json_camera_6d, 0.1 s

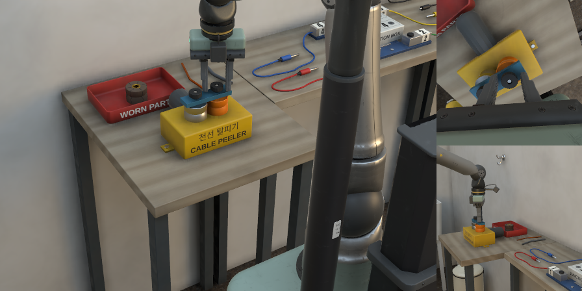R -3 -129 1541, -1 82 58, 100 -3 6, 38. Camera 911, 1 -82 -58
{"arm": {"position": [-0.003, -0.129, 1.541], "rotation": [-0.070, -0.578, 0.813, 0.998, -0.031, 0.063], "gripper": 0.038}}

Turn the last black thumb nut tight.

{"arm": {"position": [-0.004, -0.129, 1.542], "rotation": [-0.069, -0.578, 0.813, 0.998, -0.031, 0.062], "gripper": 0.000}}
